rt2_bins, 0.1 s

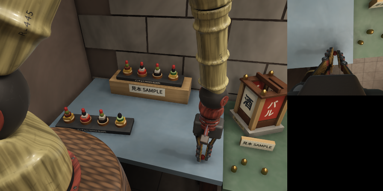R 469 -274 36, 1 0 -100, 1 -100 0, 12. Base. Camera -76 -282 685, 75 32 -58, 36 -93 -5

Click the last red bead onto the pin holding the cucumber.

0 131 143 137 128 128 128 241 128 128 128
